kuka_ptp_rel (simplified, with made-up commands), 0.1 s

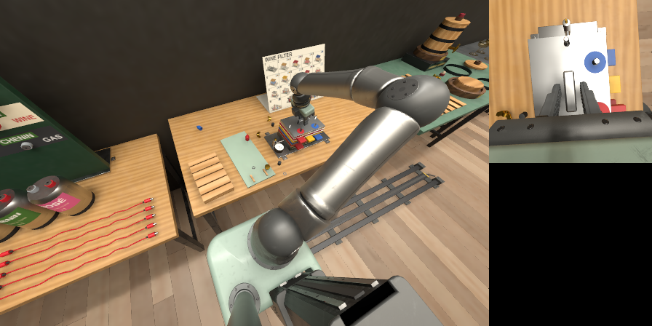R joints -98 -46 -116 103 -72 65 -79, 444 -397 129, 0 -38 -92, -100 1 0, 30. Torso joints 497. Base. Camera -3 121 676, 51 -23 -83, -41 -91 0

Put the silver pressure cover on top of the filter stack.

; hold
